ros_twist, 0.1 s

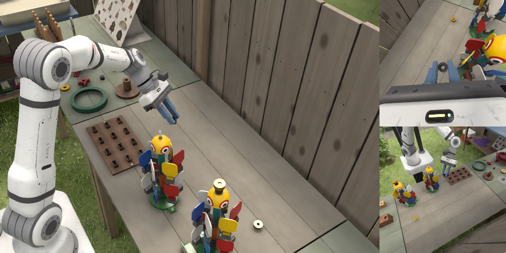R 555 137 1117, 33 -55 -77, -86 -51 0, 21. Base. Camera 98 -665 1939, 40 61 -68, 84 -54 1

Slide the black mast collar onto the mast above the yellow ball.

twist: {linear: {x: -0.125, y: -0.118, z: 0.155}, angular: {x: 0.00, y: 0.00, z: 0.00}}
gripper: {position: 0.000}
cmd_vel: {linear: {x: 0.000, y: 0.000}, angular: {z: 0.00}}
